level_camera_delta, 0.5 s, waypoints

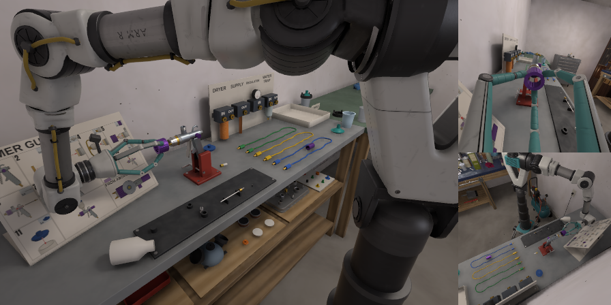R -237 345 712, 73 0 68, 64 34 -69, 39, tips 0 -26 199, 22 12 199, -23 13 199. Base. Camera 530, -1 46 89, 100 2 0

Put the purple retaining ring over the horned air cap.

R510499510500500500485t500515496i481488493m521485492 B500500500
